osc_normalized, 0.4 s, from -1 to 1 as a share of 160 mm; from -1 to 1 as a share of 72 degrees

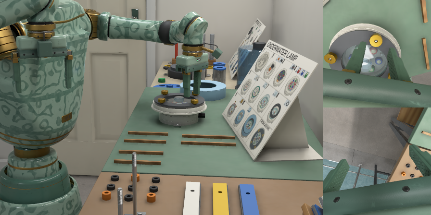R 358 -371 1037, -1 0 -100, 67 75 -1, 110. L 568 110 932, 0 0 -100, -30 -95 0, 40. Base. Camera 1089 -1316 1319, -39 88 -28, 91 40 0

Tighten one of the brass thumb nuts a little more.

[0.000, 0.000, 0.000, 0.000, 0.000, 0.000, -1.00, -0.170, -0.058, 0.020, 0.001, 0.006, 0.711, 0.28, 0.000, 0.000, 0.000]
